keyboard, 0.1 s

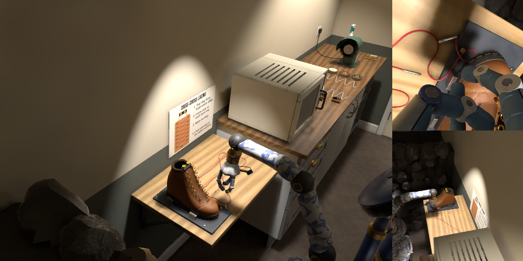R 196 1121 1230, -11 98 -16, -64 -19 -74, 20, tips 0 27 99, 12 7 147, -11 7 146. Base. Camera 2038, 3 54 84, 100 -5 0

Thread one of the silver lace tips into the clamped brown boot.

> d2 f2 w2 q9
